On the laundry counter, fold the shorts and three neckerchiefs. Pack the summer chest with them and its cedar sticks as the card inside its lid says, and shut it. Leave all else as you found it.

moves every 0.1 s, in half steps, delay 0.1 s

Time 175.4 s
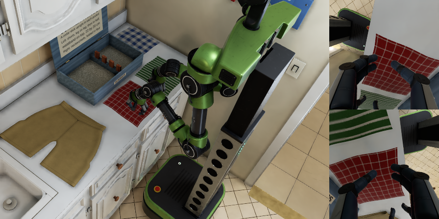C550 R549865583497600496575499434030t500475646i512523647m488524647e646834581 L524865545504600506407501537029t500523645i512478646m488477646e594830472

R515508486507484495500 Li500499500
hold
L501502498
hold
hold
hold
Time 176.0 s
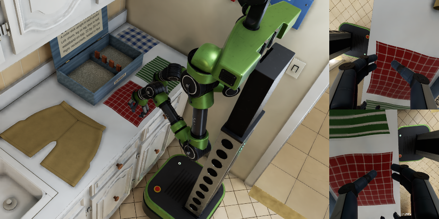C550 R551866580500600500581500441030t500475646i512523647m488524647e647833581 L525865543500600500410500544030t500524646i512477646m488477647e595830471

hold
L502504501
R500502500
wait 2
R499510502i500501500 L500510500t500501500i500499501m500499500
R497520503t500497500i500504500m500503500 L499520502498500499500t500504500i500496501m500497500
R496534505498498499500 L496534502i500497500
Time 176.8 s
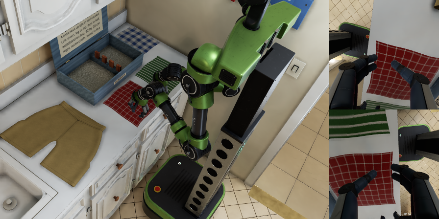C550 R551866581500600500581500441031t500475646i512523647m488524647e647833581 L525866543500600500410500544031t500525646i512476647m488476647e595830471

R493544505t500496500m500504500 L495542503498500496500i500497500m500497500
R496550505498498496500i500502500 L497548503t500502500i500497500m500497500
R497550503 L499550502i500498500
R500542500i500501500 L500544500
R500532500 L501534498
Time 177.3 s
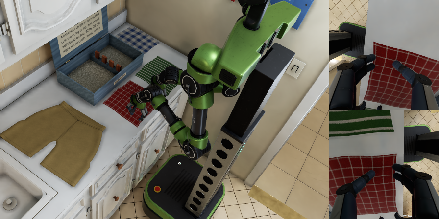C550 R550876581503600499582497442039t500471646i512527647m488528647e647833581 L524876544502600499410502544039t500529646i512472647m488472647e595830472

R501520498 L501520498500500500500
hold
hold
hold
hold
R500504500 L500504500
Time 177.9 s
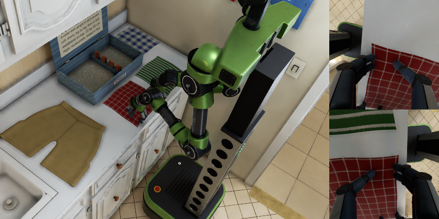C550 R550879581503600499582497442039t500471646i512528647m488528647e648833581 L524879544502600499410502544040t500529646i512472647m488472647e595830472

R500506500 L500508500
R500508500 L500510500
R500508500 L503510500
R502508501 L503510500
R503510500 L503510500
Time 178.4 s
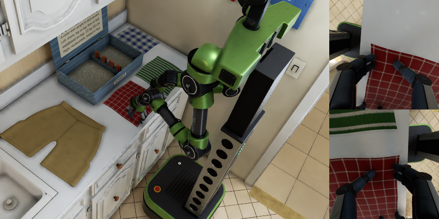C550 R550880581502600499582497442039t500471646i512528647m488528647e648833581 L524880544502600499410502544040t500529646i512472647m488472647e595830471

R503510500 L501512498
Rt500501500i500499500m500499500 Lt500499500i500501500m500501500
Rt500507499i500495499m500495499 L501510498t500494499i500505499m500505499
Rt500513497i500490498m500490498 Lt500490497i500508498m500509498
Rt500516495i500487497m500487497 L503508500t500486496i500510497m500511497
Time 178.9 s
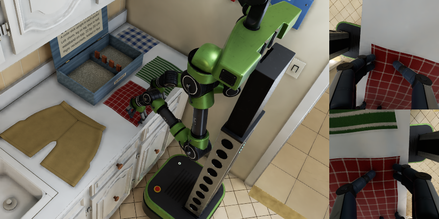C550 R550880581502600499582498442030t500476644i512524646m488524646e648833581 L524880544501600499410501544033t500526645i512476646m488475646e595830471

Rt500515495i500488497m500488497 Lt500486495i500510497m500510497
Rt500508498 L501506498t500488497i500510498m500510498
R500504500t500501501i500498500m500497500 L500506500t500495500i500505500m500505500
R500506500t500497503i500501501m500500501 L500506500t500501502i500501501m500501501
Rt500496503i500502502m500502502 L501508498t500503503i500499502m500499502
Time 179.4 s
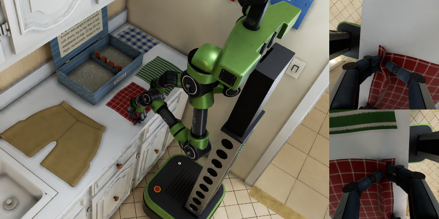C550 R550881581502600499582497442007t500488642i512513644m488513644e648833581 L524881544502600499410502544008t500511642i512487644m488486644e595830472

R501508498t500496503i500503502m500503502 L501510498t500503502i500498502m500498502
R500510500 Lt500504502
R500510500t500496502 Lt500504502
Rt500495502 L500510500i500497502m500497502
R500508500t500494502i500503501m500503501 Lt500505502i500496502m500496502
Rt500491503i500506502m500506502 L500508500t500508502i500494502m500494502
Rt500490503i500507502m500507502 Lt500510502i500492502m500492502
R503508500t500490503i500507502m500507502 Lt500510502i500492502m500492502
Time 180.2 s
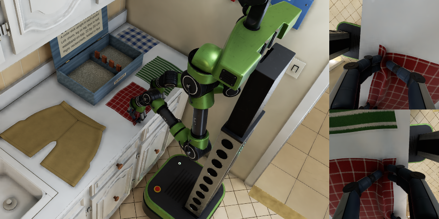C550 R550881581502600499582498442012t500486643i512516645m488516645e648833581 L524881544502600499410502544012t500514643i512486645m488485645e595830472

R503508500t500490502i500506501m500506501 Lt500509503i500492502m500492502
Rt500491502i500505501m500506501 Lt500509503i500493502m500493502
Rt500491502i500505501 L501510498i500493502m500494502
R502508501t500495502i500502501m500502501 L501510498t500505502i500497501m500496501
Rt500505499i500494499m500494499 Lt500496499i500504499m500504499
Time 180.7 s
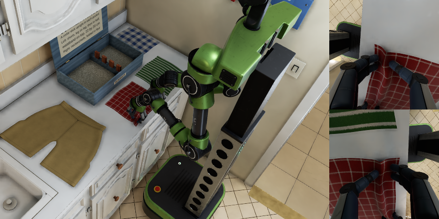C550 R550880581502600499582498442026t500479644i512522647m488522646e648833581 L524880544502600499410502544024t500520645i512479646m488479646e595830471

Rt500516495i500486496m500486496 Lt500488496i500510497m500510497
Rt500524489i500479492m500479492 L501508498t500483493i500515495m500515495
Rt500522489i500481492m500481492 L501508498t500481492i500515495m500515495
Rt500512495i500489496m500489496 Lt500485493i500514496m500513496
R501504498t500503500i500496500m500496500 L501506498t500492497i500508498m500507498
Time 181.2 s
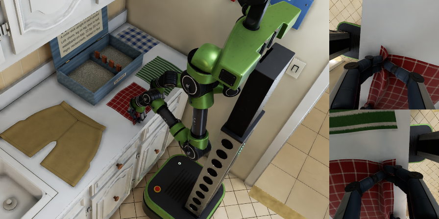C550 R550881581502600499582497442000t500496638i512507642m488507642e648833581 L524881544502600499410502544000t500506640i512491643m488490642e595830471

R500506500t500499503i500499502m500500502 L501508498t500496500i500504500m500504500
R500510500t500497503i500501501m500501501 Lt500499501i500501501m500501501
Rt500496503i500502501m500502501 L501510498t500502502i500499501m500500501
Rt500496503i500502502m500502502 Lt500503502i500499501m500499501
Rt500495503i500503503m500503503 L501510498t500504503i500498502m500498502
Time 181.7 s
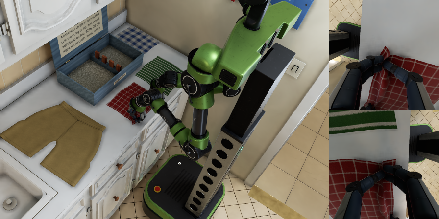C550 R550881581502600499582498442000t500494641i512508643m488508643e648833581 L524881544502600499410502544000t500508642i512491644m488491644e595830471

R500508500t500495503m500504503 Li500497502m500497502
Rt500494503i500504502 Lt500504502i500496502
Ri500504502 L500510500t500506503i500495503m500495503
R503508500t500493503i500505502m500505502 Lt500501501i500499501m500499501
Rt500492504i500505503m500505503 L501508498t500497499i500502500m500502500
Rt500492504i500506503m500506503 Lt500494498i500505499m500505499
R502508501t500494503i500504502m500504502 Lt500492496i500506498m500506498
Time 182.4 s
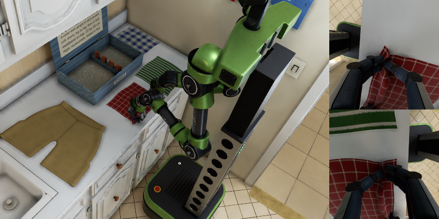C550 R550880581502600499582498442003t500490644i512511646m488511646e648833581 L524881544502600499410502544000t500508643i512492644m488491644e595830471

Rt500504499i500496499m500496499 Lt500485493i500511496m500511496
Rt500512495i500489496m500489496 L500510500t500484492i500512495m500511495
R500508500t500514493i500488495m500488495 Lt500485492i500511495
Rt500514493i500488495m500488495 Lt500482490i500514494m500514494
R500506500t500522487i500482491m500482491 Lt500477486i500518491m500518492
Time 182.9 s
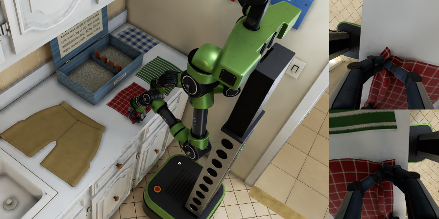C550 R550881581502600499582497442000t500494643i512507645m488507645e648833581 L524881544502600499410502544000t500508643i512492644m488492644e595830471

Rt500524485i500480490m500480490 Lt500476485i500519491m500519491
R502508501
Ri500480490
hold
hold
hold
R502508501
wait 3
R502502501 L500502500
R499494502 L498496499
R496484505 L496484502
R493472505m500481490 L493472505
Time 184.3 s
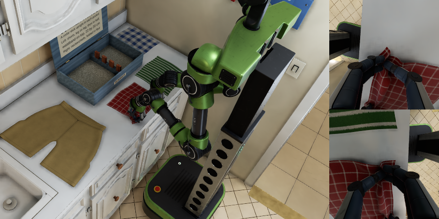C550 R550880581503600499582497442000t500495642i512506645m488506644e648834581 L524880544502600499410503544000t500507643i512493644m488492644e595830472

R491468508 L490468505t500476485
R488468508 L488468508
R485472511 L484470510
R482472511 L481472513
R480474514 L480474514
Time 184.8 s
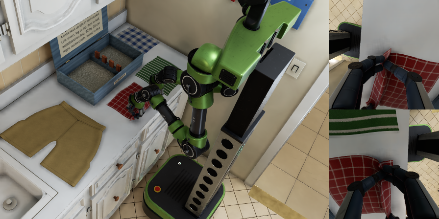C550 R547873583502600499582497442000t500495642i512506645m488505644e644834580 L521873546502600499410502544000t500507643i512493644m488492644e592831475

R477474517 L478476516
R480480517 L480480514
R484486512 L482486511
L489492506
hold
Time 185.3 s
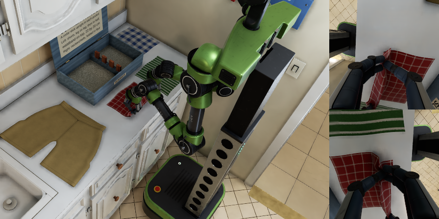C550 R543868586503600499582497442000t500495642i512505645m488505644e639833580 L517869549502600499410503544000t500507643i512493644m488492644e588832480

hold
hold
R495496506 L495498506
R487492512 L487492512
R476486521 L476486521
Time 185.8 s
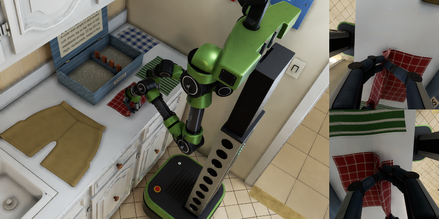C550 R541867587502600499582497442000t500495642i512505645m488505644e638833580 L515867550502600499410502544000t500507643i512493644m488492644e587833481

R468486528 L468486525
R464490532 L464490529
R464496532 L462496531
R464506532 L462504531
R464514532 L461514530
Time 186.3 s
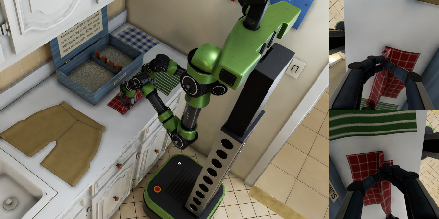C550 R534865594503600499581497442000t500495642i512505645m488505644e629833581 L508865556502600499410503544000t500507643i512493644m488492644e580834489

R462520531 L461522530
R462526531 L461526530
R464528529498500499500 L463528527498500496500
R468532528494500495500 L465530525495500493500
R469534526492498491500 L468534525495500490500
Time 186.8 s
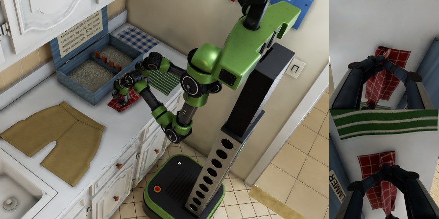C550 R525871600504600497582495442000t500495642i512505645m488505644e621831583 L499871562505600497410505544000t500507643i512493644m488492644e572833497

R473538522491498489500 L470538522495500488500
R479534518492500491500 L477534517495500488500
R485528514494500492500 L484528512495500490500
R493518508 L492516506
hold
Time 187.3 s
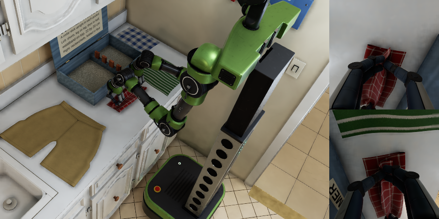C550 R520877604511599492581486443000t500495642i512505644m488505644e613829585 L494877566513599493411514543000t500507643i512493644m488492644e565832503

hold
hold
R505498497 L505500497
R510496495 L509498492
R515494489 L516494488
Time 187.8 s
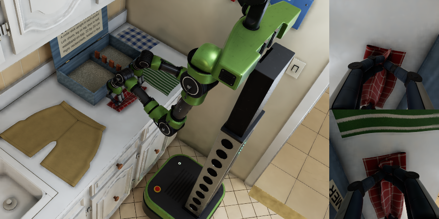C550 R521877604511599492581486443000t500495642i512505644m488505644e614829585 L495877566513599494411514543000t500507643i512493644m488492644e565832503

R520494486 L519492485
R523496483 L523496483
R524498484 L523500483
R524504484 L523504483
R524508484 L522506484
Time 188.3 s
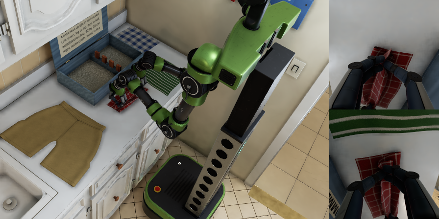C550 R525876601511599492581486443000t500495642i512505644m488505644e618830584 L499876563512599494411514543000t500507643i512493644m488492644e569833500

R519510487 L520510486
R515510489 L515510489
L509508492
R505504497
hold
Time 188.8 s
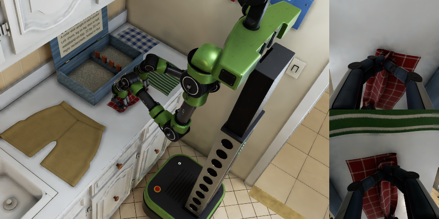C550 R528878599511599492581486443000t500495642i512505644m488505644e621831583 L502878561512599494411514543000t500507643i512493644m488492644e572833497

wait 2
Rt500521487i500483491m500483491 Lt500478487i500516492m500516492
Rt500509495i500493497m500493497 Lt500490495i500507497m500507497
Rt500494501i500506501m500506501 Lt500504501i500495501m500496501
Rt500489503i500510502m500510502 Lt500509503i500491503m500493503
Rt500488503i500511502m500511502 Lt500510503i500490502m500492502
Ri500507502m500507502 Li500493502m500494502
Rt500497501i500503501m500503501 Lt500503501i500497501
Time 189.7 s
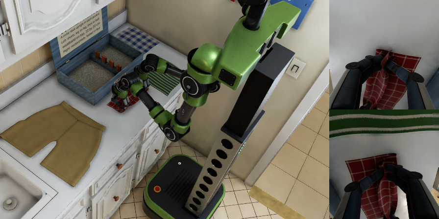C550 R528878599511599492581486443012t500485645i512515646m488514646e621831583 L502878561512599493411514543013t500516645i512485646m488486646e572833497

Lm500499500
Rt500493500i500507500m500507500 L503500500t500507500i500493500m500493500
R501498498 L503498500
R501494498t500493500i500507500m500507500 L501494498t500507500i500493500m500493500
R501490498t500493500i500508500m500508500 L501490498t500507500i500492500m500492500
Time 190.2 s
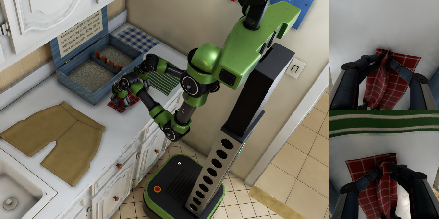C550 R528877599511599492581486443028t500476646i512522647m488522647e621831583 L502877561512599493411514543029t500524646i512478647m488478647e572833497

R500486500t500494500 L501486498t500506500
R500482500 L500482500m500495500
R503476500t500496500i500504500m500504500 L500476500t500504500i500496500m500496500
R503468500t500498500 L503468500i500498500
R501462498t500497500i500503500m500503500 L503462500t500503500i500497500m500497500
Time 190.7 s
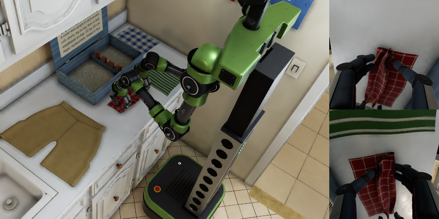C550 R528873599511599492581486443042t500470646i512529647m488529647e620831583 L502873561512599494411514543043t500531646i512471647m488471647e571833498

R501458498 L503458500
R501456498t500497500i500502500m500503500 L501456498t500502500i500497500m500498500
R503458500 L501456498m500498500
R501462498i500502500 L501462498t500502500m500498500
R501470498 L500468500
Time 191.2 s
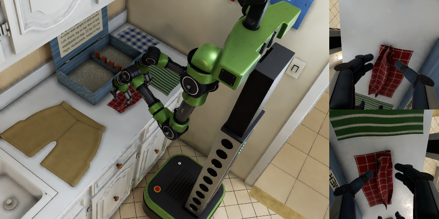C550 R528863599511599492581486443048t500467646i512532647m488532647e618830583 L502863561512599494411514543048t500533646i512468647m488468647e569833499

R501478498 L501480498
hold
L503498500
L503500500
hold
hold
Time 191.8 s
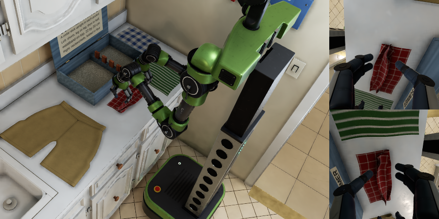C550 R528860599511599492581486443049t500466646i512533647m488533647e617830583 L502860561512599494411514543049t500534646i512468647m488467647e569833500

R505504497498500499500t500501500i500499500m500499500 L507504501500502497500t500497499i500502499m500502499
R509510492t500504500i500495500m500495500 L513508501498502496500t500492499i500506499m500506499
R516516488497500495500t500505499i500496499m500496499 L521516503497502495500t500498500i500502500m500502500
R520520483495500493500t500513497i500489498m500489498 L526520504497502495500t500489498i500509499m500509499
R521522482495500493500t500505500i500494500m500495500 L527524505497502492500t500498500i500502500m500502500
R519526482495500493500t500503501m500496500 L526524507497502492500t500496500i500505500m500504500
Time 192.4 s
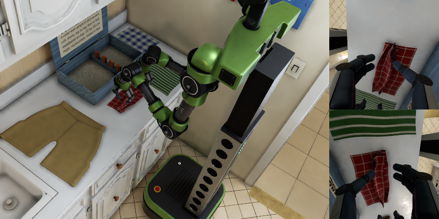C550 R531863596515598489581482444031t500476644i512524646m488524646e619830583 L506863562516598491412519544033t500525644i512475646m488474646e569833500

R516526485495500493500t500502502i500497501m500497501 L523526507497502492500t500497501i500504501m500503501
R515526486494500492500i500495500m500496500 L522526506497502492500m500508501
R513526488494500492500t500505500i500494500m500496500 L517526505497500492500t500496500i500505500m500504500
R512528489494500492500t500506500i500494500m500495500 L516526503497500492500t500496500i500505500m500508500
R509528492495500493500t500506500i500495500m500495500 L513528503495502493500t500496500i500506500
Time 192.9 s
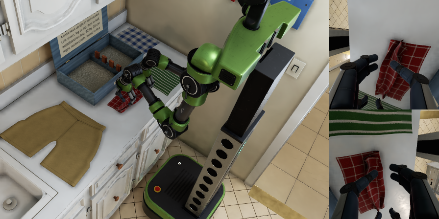C550 R534869593521597485579474445022t500480646i512518647m488520646e620831583 L510869563523597488414525545024t500521645i512480647m488480647e569833500

R507528495495500493500t500505500i500494500m500495500 L510528504495502493500t500496500i500505500m500505500
R504528495495500493500t500506500i500494500m500495500 L506528502495502493500t500496500i500505500m500505500
R503530497497500495500t500506500i500494500m500495500 L504528501498502493500t500496500i500506500m500505500
R500530500m500495500 L500530500t500496500i500505500m500505500
R499530502498500499500t500503499i500498499m500498500 L499530502500500497500t500496501i500504500
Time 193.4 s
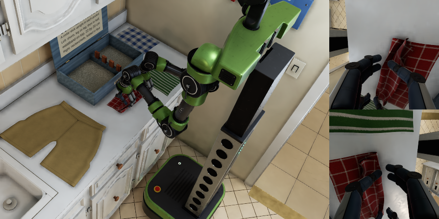C550 R535875592525595482578469446006t500488646i512511647m488513647e619830583 L511875563527595485416531545010t500515645i512488647m488488647e568833501

R499526502t500508497i500494498m500495498 L499526502t500499499i500502499m500502499
R499520502t500500499i500499500m500498500 L499520502t500492497i500507497m500507497
R497512503502500501500t500498500i500501500 L497512503500500503500t500498500i500501500m500501500
R496506505 L495506503t500495499i500504499m500503499
R492502506503500503500t500498501 L492502506502500504500t500491496i500507497m500506497
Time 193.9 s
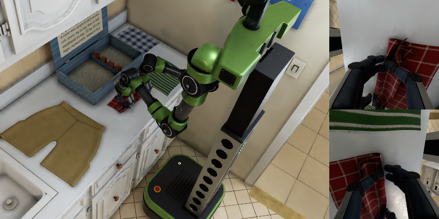C550 R534879593525595482578469446003t500489645i512509646m488510646e619830583 L510879564527595485416531545001t500510644i512492646m488492646e568832502

R488502508502500504500 L489502509t500487494i500511496m500510496
R485502511502500504500 L486502509502500504500t500493497i500506498m500506498
R485502511502500504500 L485502511502500504500t500498500i500502500m500502500
R485500511503500505500 L485502511503500505500t500501501i500500501m500500501
R486500509 L486502509t500501501i500499501m500500501
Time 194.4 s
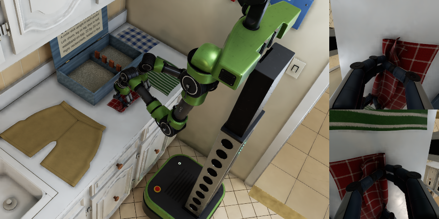C550 R531879595523596484579472445004t500489645i512510646m488510647e617830584 L507879566525596486415528545000t500505643i512496645m488496645e567832503

R486500509505500504500 L486502509503500505500t500502501m500499501
R488502511 L488502511t500502501i500499500
R489502509503500503500 L489502509502500504500t500502501
R492502506 L492502506t500502501
R496502502500500503500 L496502505502500501500i500499501m500499501
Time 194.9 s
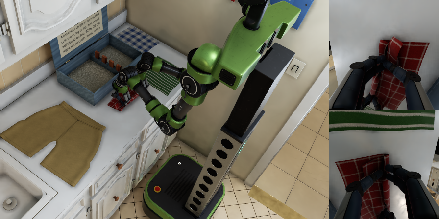C550 R528879598521597486579475445004t500489645i512510646m488510647e615829584 L504879569522597488415525546000t500507644i512495645m488495645e565832505

Lt500502501i500499501
Lm500499501
L501500498
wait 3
R504500498 L505502497
R508500497 L508502494
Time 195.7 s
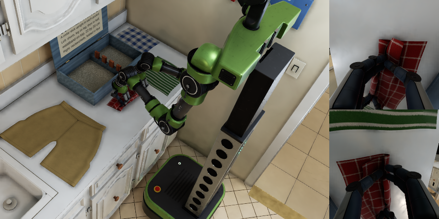C550 R527879598520597486580475445004t500489645i512510646m488510647e615829584 L504879569522597488415525546000t500509645i512494646m488493647e565832505

R512500492 L514502491
R515502489 L516500488
R516502488 L519500487
R519502487 L519500487
R519502487 L520502486
